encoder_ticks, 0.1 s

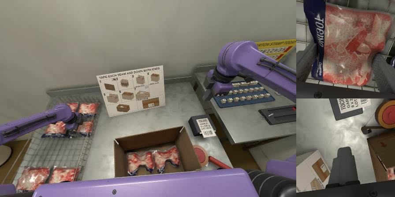R joints 106 75 90 124 -34 -125 4, 401 -289 327, 0 0 -100, -100 0 0, 0. L joints 92 74 54 101 -80 -65 -46, 428 406 29, 0 1 -100, 100 -6 0, 94. Torso joints 826. Base. Head -4 54. Camera 121 -6 733, 59 -4 -81, -7 -100 0
3249,2905,3074,3457,1661,623,2088,0,3090,2885,2659,3202,1139,1303,1529,94,826,0,0,2048,2003,2663

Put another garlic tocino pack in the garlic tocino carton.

3248,2893,3072,3448,1661,623,2091,0,3061,2860,2651,3167,1139,1349,1503,86,826,0,0,2048,2004,2663
